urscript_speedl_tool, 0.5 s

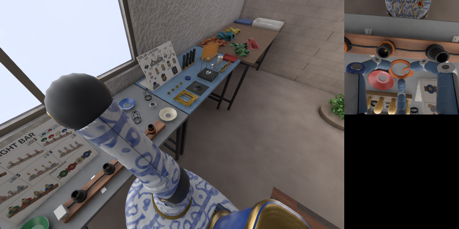R -284 656 351, 4 100 3, -90 5 -43, 44, tips 0 -33 134, 24 14 133, -25 14 133. Base. Camera 1601, 0 76 65, 100 0 0

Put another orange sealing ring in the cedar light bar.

speedl(in_tool([0.111, 0.149, -0.007, -0.01, 0.00, 0.03]), a=5)
rq_move(181)
set_thumb([0.000, 0.000, 0.000])
set_index([-0.002, -0.002, -0.001])
set_middle([0.000, 0.000, 0.000])
set_base([0.000, 0.000, 0.000])
